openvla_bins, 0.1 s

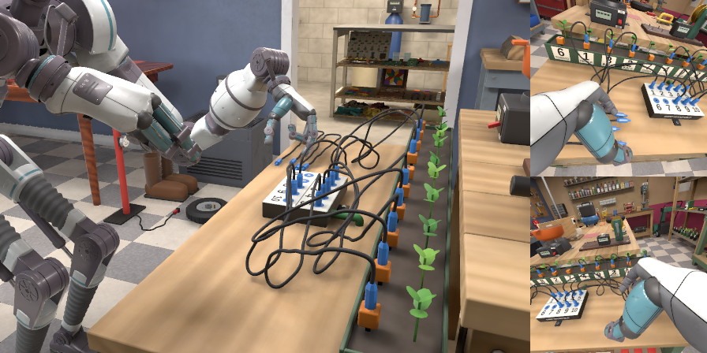R -147 -44 694, 39 52 76, 81 20 -56, 50, tips 21 9 154, 21 106 155, 9 55 93. L 58 -81 1175, -29 91 -28, -96 -28 9, 50, tips 21 -10 153, 21 -106 154, 9 -54 93. Base. Camera 409, 0 -93 -37

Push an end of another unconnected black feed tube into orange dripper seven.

128 128 128 128 128 128 107 128 128 128 128 128 128 128 128 128 128 130 129 128 128 128 109 128 128 128 128 128 128 128 128 128 128 128 128
